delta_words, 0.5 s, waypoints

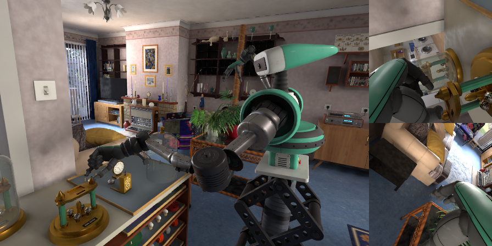R 326 10 1416, 1 100 1, -85 1 52, 96, tips 15 -12 123, 21 106 124, 4 106 125, -13 107 122, -28 104 102. L -320 358 672, -47 51 -72, 84 1 -54, 18, tips 15 -23 125, 15 -70 125, 6 -43 74, -10 -41 66, -21 -40 59. Base. Camera 1332, 1 22 97, 100 -4 0

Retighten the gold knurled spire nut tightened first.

R right 0t500500500 L left 4 up 30 near 5 tipaway 12 ccw 10 tipright 6 close 1t500500500i500500500m500500500r500501501l499500499
